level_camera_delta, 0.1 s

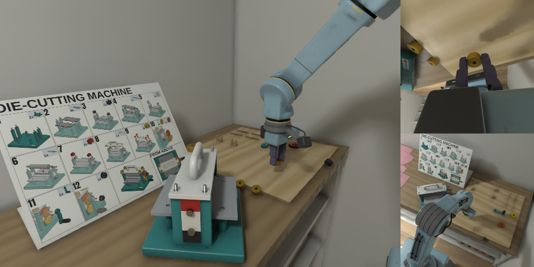R 199 277 576, 0 100 0, 81 0 59, 24. Base. Camera 336, -1 32 95, 100 3 0

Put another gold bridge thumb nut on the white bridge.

R483476483500473500494 B500500500
